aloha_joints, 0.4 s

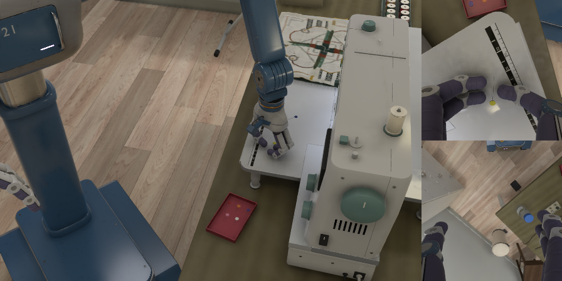R joints 136 0 45 0 -89 -90, 668 -225 484, 3 0 -100, 0 100 0, 126, tips 0 -75 146, 12 74 147, -12 74 147. L joints 125 40 96 -48 -29 19, 494 433 95, 1 1 -100, -98 -18 -1, 13, tips 0 16 129, 12 -15 130, -12 -15 130. Torso joints 810. Camera 1175 -189 1006, -60 40 -69, 57 82 -2
[2.188, 0.698, 1.678, -0.842, -0.514, 0.340, 0.11, 0.000, 0.016, 0.129, 0.012, -0.015, 0.130, -0.012, -0.015, 0.130, 2.372, 0.000, 0.778, -0.001, -1.547, -1.570, 1.00, 0.000, -0.075, 0.146, 0.012, 0.074, 0.147, -0.012, 0.074, 0.147, 0.810]

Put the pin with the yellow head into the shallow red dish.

[2.182, 0.693, 1.676, -0.838, -0.508, 0.340, 0.09, 0.000, 0.013, 0.130, 0.012, -0.012, 0.130, -0.012, -0.013, 0.130, 2.368, 0.000, 0.769, -0.001, -1.553, -1.570, 1.00, 0.000, -0.075, 0.146, 0.012, 0.074, 0.147, -0.012, 0.074, 0.147, 0.810]
